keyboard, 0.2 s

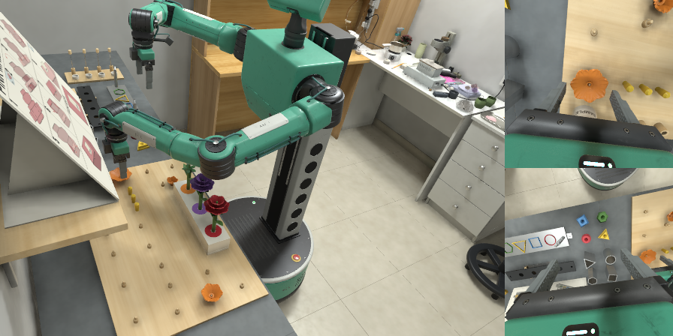R -303 655 1290, 0 100 0, 49 0 -87, 110. L -327 855 1006, 1 100 0, 50 -1 -87, 79. Base. Camera 922, 9 62 78, 99 -15 0

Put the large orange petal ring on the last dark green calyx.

L> a2 f1 w1
